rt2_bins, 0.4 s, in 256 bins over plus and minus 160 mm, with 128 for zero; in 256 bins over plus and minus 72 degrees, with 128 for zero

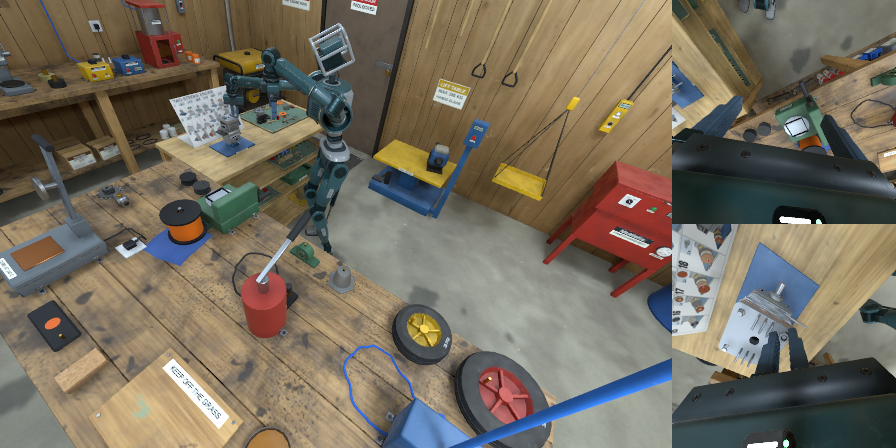R 577 -197 1080, 0 0 -100, -100 9 0, 14. L 390 357 1351, 0 0 -100, 0 100 0, 110. Base. Camera 491 1623 1887, -26 -67 -69, -96 25 12

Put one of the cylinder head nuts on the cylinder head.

0 128 128 128 128 128 127 188 128 128 128 128 128 128 0 128 128 128
